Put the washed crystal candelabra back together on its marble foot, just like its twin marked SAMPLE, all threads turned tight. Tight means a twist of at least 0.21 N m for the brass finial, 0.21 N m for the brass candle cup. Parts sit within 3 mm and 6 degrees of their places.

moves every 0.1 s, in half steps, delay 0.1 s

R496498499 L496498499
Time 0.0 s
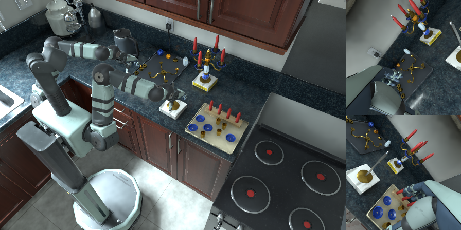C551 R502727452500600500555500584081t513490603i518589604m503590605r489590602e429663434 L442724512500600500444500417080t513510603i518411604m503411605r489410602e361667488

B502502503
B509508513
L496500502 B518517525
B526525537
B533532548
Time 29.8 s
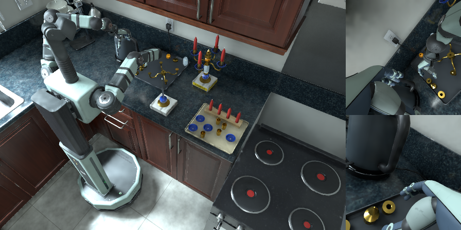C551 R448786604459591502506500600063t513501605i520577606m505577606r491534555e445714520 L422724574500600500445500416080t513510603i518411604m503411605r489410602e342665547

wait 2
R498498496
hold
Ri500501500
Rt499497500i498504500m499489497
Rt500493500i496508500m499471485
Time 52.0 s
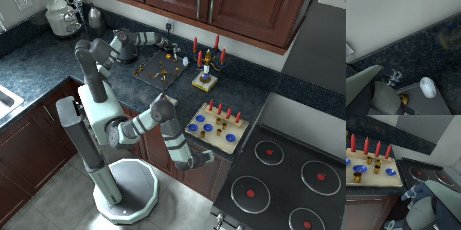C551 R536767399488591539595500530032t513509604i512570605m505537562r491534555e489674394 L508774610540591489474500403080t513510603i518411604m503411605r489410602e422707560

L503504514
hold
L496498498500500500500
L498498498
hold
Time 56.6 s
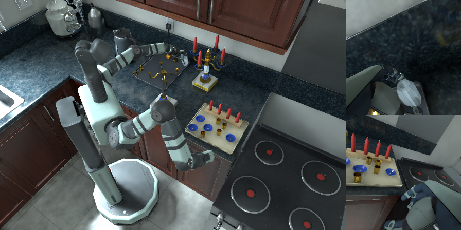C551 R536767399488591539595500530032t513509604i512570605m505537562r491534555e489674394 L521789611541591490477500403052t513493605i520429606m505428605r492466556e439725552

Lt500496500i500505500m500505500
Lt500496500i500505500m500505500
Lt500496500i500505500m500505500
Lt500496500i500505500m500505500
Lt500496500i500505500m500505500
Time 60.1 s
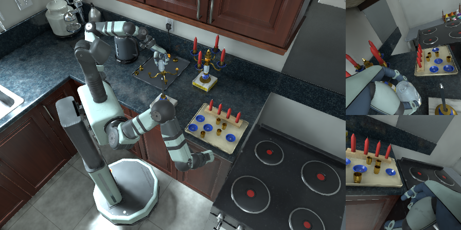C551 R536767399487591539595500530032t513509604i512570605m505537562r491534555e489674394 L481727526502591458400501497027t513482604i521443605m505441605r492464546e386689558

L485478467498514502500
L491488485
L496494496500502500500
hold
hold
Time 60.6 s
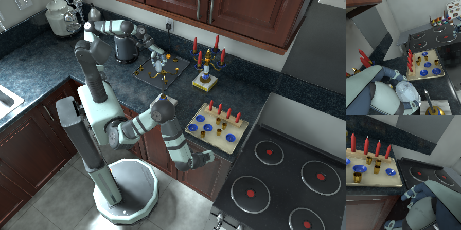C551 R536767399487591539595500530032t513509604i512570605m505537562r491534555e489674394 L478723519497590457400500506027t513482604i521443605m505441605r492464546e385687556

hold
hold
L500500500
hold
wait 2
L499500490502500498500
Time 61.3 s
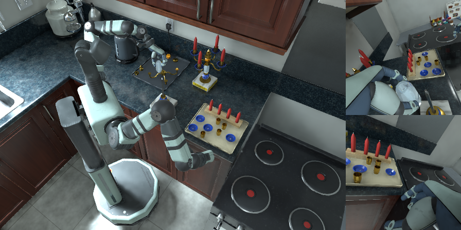C551 R536767399487591539595500530032t513509604i512570605m505537562r491534555e489674394 L478723520497590457400500506027t513482604i521443605m505441605r492464546e386687557

L504500480
L509502469506500499500t502479495i497510498m501510497
L511504463506500499500
L511504463506500499500
L508502471506500499500
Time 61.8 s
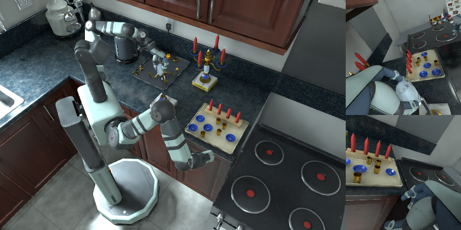C551 R536767399488591539595500530032t513509604i512570605m505537562r491534555e489674394 L480724513498592461400501506028t513482605i519442606m506441605r492464546e388684555

L504500478
L501500488502500498500
L499504494
L498510498
L498518500
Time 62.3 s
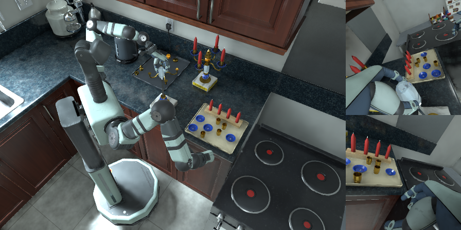C551 R536767399488591539595500530032t513509604i512570605m505537562r491534555e489674394 L482725509499593464400501506028t513482605i519442606m506441605r492464546e391682553

L496526502
L496542502
L498558500
L496568500
L496570500
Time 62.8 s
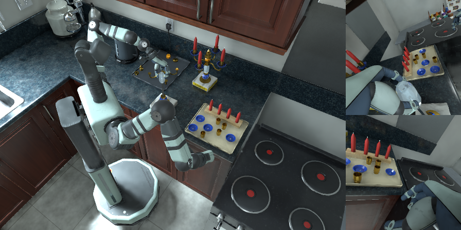C551 R536767399488591539595500530032t513509604i512570605m505537562r491534555e489674394 L482737509499593463400501506028t513482605i519442606m506441605r492464546e392685555

L496570500e518530520
L496570500
L496570500
L496566500
L496560500
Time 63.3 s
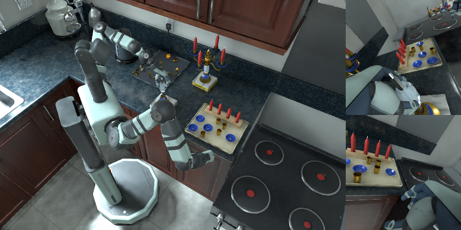C551 R536767399487591539595500530032t513509604i512570605m505537562r491534555e489674394 L482755509499593463400502506028t513482605i519442606m506441605r492464546e397692560

L496548500
L496530500
L496514500
hold
hold
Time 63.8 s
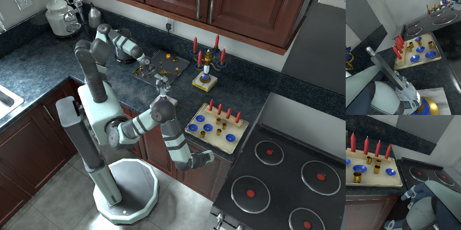C551 R536767399487591539595500530032t513509604i512570605m505537562r491534555e489674394 L482764509500593463400502506028t513482605i519442606m506441605r492464546e400696562

hold
L496502500t501490498i500506499m500506499
Lt500499500i500500501m500501500
Lt500501500i500499500m500499500
hold
Lt500501500i499500499m500499500
Lt500501500i499499500
Lt500505500i499495500m500496500
Lt500507500i500490499m500492499r500501504
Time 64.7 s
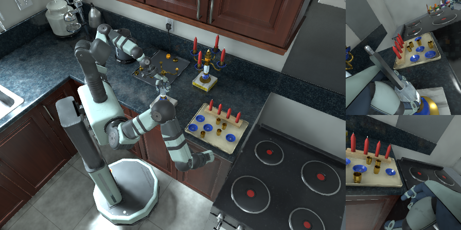C551 R536767399487591540595500530032t513509604i512570605m505537562r491534555e489674394 L482765509499593463400502506032t513484605i519440606m506438606r492464546e400696562

Lt499509500i501489499m500490499
Lt499505500i501493500m500494500r500501504
Lr500501505
hold
Lm499500500r500500504
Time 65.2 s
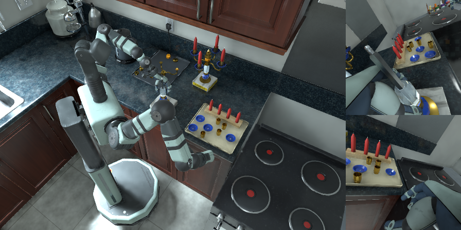C551 R536767399488591539595500530032t513509604i512570605m505537562r491534555e489674394 L482765509499593463400502506051t513492605i519428606m506429605r492466552e400696562

Lr500500502
hold
hold
L498492502
L498482506
L499468512
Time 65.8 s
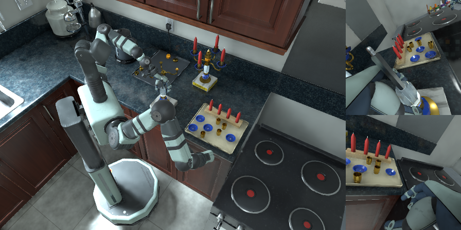C551 R536767399487591539595500530032t513509604i512570605m505537562r491534555e489674394 L482764509499593463400502506052t512493605i519428606m505429605r492466555e400696562

L498452518
L489448531500494500500
L472460546500486500500
L455480558500476500500
L442494569498466500500
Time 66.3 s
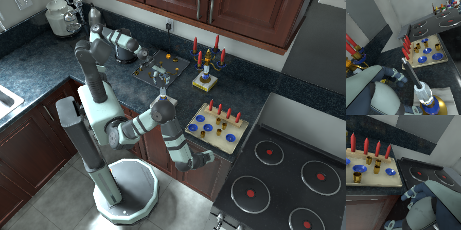C551 R536767399487591540595500530032t513509604i512570605m505537562r491534555e489674394 L479754517502593463400502499052t512493605i520428606m505429605r492466555e391694561

L436504573498462500500e416566517
L436512571500462500500e426590518
L438520571500462500500e437600511
L440528569500462502500e441600505
L440534567500460502500
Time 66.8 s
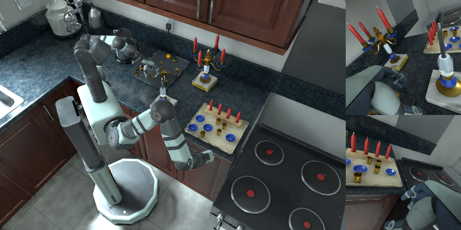C551 R536767399488591539595500530032t513509604i512570605m505537562r491534555e489674394 L464756537516592464406502465052t512493605i520428606m505429605r492466555e370714565

L438538567500460500500
L440538567500462500500
L440538565500462500500e452566470
L440540567500460502500e447546465
L440540567500460502500e449532464
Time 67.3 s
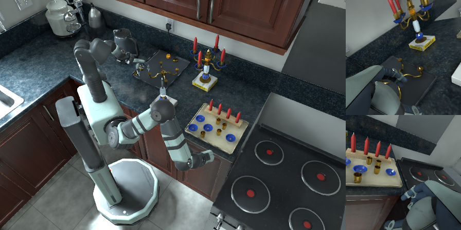C551 R536767399488591539595500530032t513509604i512570605m505537562r491534555e489674394 L449766555528592471425502434052t512493605i520428606m505429605r492466555e356738560

L440538565500462500500e451522460
L440538565500462500500e447508457
L440538565500460500500e455502460
L442538565500460500500e465510465
L444536564500462500500
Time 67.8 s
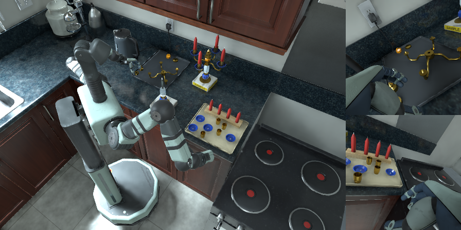C551 R536767399488591539595500530032t513509604i512570605m505537562r491534555e489674394 L434777573536591481453501412052t512493605i520428606m505429605r492466555e342743549

L449534558500466500500
L458528545500472500500
L471516530500482500500
L483508515500490500500
L494502505
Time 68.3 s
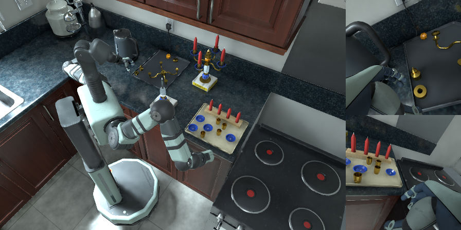C551 R536767399488591539595500530032t513509604i512570605m505537562r491534555e489674394 L423784586540591490476500403052t512493605i520428606m505429605r492466555e337747543

L498500500
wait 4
L500498498
hold
L500498498
hold
hold
Lt500501500m500501500
Lt500504500i499495500m500510497
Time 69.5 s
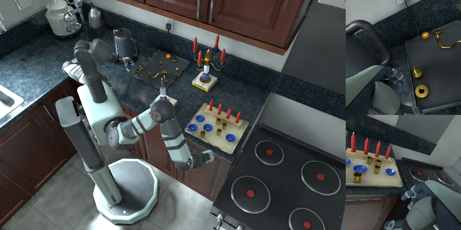C551 R536767399488591539595500530032t513509604i512570605m505537562r491534555e489674394 L423784587540591490476500403052t512493605i520428606m505429605r492466555e337747543

Lt500511500i496489500m499525484
Lt500515499i495486499m500530469
Lt500513498i494489498m501523466
Li497494498m501510477
hold
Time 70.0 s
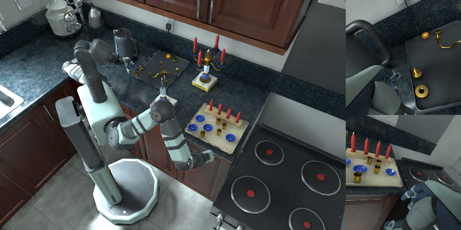C551 R536767399488591539595500530032t513509604i512570605m505537562r491534555e489674394 L423784587540591490476500403058t512508604i514412604m505462571r492466555e337747543

Lm500501495
Lm500500496
hold
hold
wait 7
L500500498500498500500t500497501i499501500
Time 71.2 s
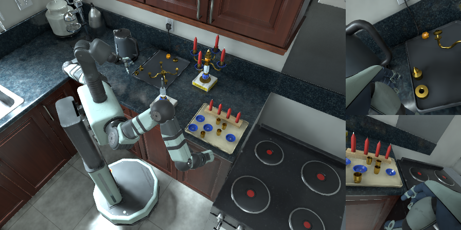C551 R536767399488591539595500530032t513509604i512570605m505537562r491534555e489674394 L423784587540591490476500403060t512510603i513412604m505464563r492466555e337747543

L502502500t500491501i499504501
L504504500500498500500t501488501i500507501
L504504502500496500500t500487500i500508500
L504506502t500488500i500508499
L504508502500496500500t500493500
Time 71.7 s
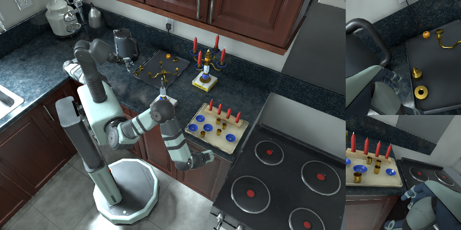C551 R536767399488591539595500530032t513509604i512570605m505537562r491534555e489674394 L424785587540591491479500402040t513496604i513423607m505464562r492466555e338747544

L504506502t500493500i500506499
L504506502502496500500t500495500i500505500
L504506502502496500500i500506500
L506506502t500501500i500502500
L506506502500496500500t500496500i500506500m500500499r500500499
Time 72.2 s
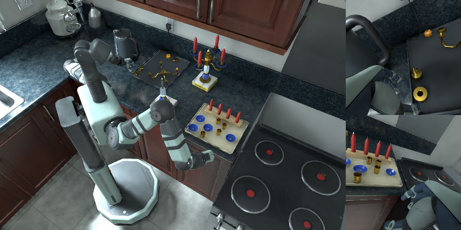C551 R536767399488591539595500530032t513509604i512570605m505537562r491534555e489674394 L426788588540591493482500402027t513488604i513432605m505464562r492466555e339746545

L504506502t500500501i500501500m500499500r499500500
L504508502500496500500t500498500i500502500m500499500r499500500
L506510501t500501500m500500501r500500501
L512514499500498500500
L514518497
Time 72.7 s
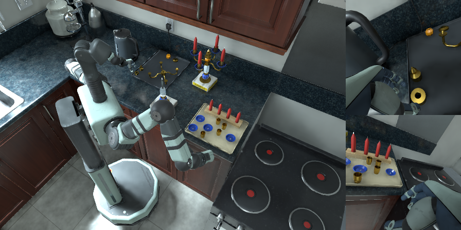C551 R536767399488591539595500530032t513509604i512570605m505537562r491534555e489674394 L428790589540591494485500401025t513487605i513435605m505463563r491466556e340745547

L512516497
L508512497
L504506498
Lt500499500
hold
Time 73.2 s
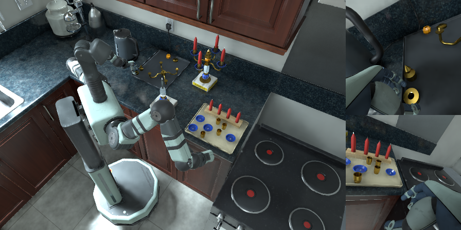C551 R536767399488591539595500530032t513509604i512570605m505537562r491534555e489674394 L431794589540591494485500401025t513487605i513435605m505463563r492466556e342744549

L498498498
hold
L498502498
L498506498
L498508498
L498508498
L498506500
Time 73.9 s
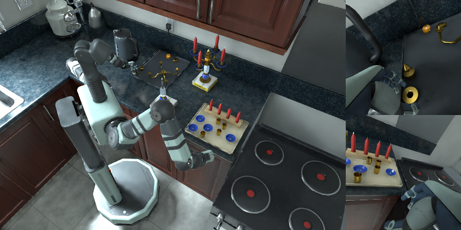C551 R536767399488591539595500530032t513509604i512570605m505537562r491534555e489674394 L431795589540591494485500401025t513487605i513435605m505463563r492466556e342745549

L498506500
L498508498
L498508498i500499500
L498508498
L498498498
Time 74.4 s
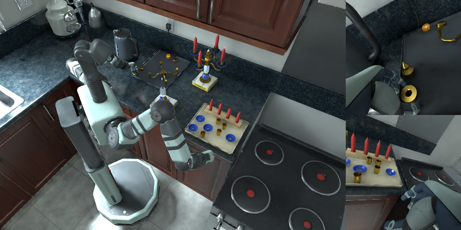C551 R536767399488591539595500530032t513509604i512570605m505537562r491534555e489674394 L431797589540591494485500401024t513487604i513435605m505463563r492466556e342745549

hold
Lt500501500i499499500
hold
hold
hold
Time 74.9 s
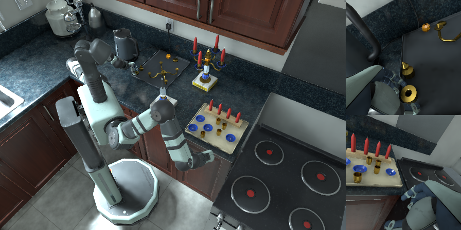C551 R536767399487591539595500530032t513509604i512570605m505537562r491534555e489674394 L431797589540591494485500401025t513487604i513435605m505463563r492466556e342745549

Lt500497500i500502500
L498500500t500495500i500505500
Lt500495500
Lt500496500i500505500
L498500498t500496500i500505500
Lt500496500i500505500
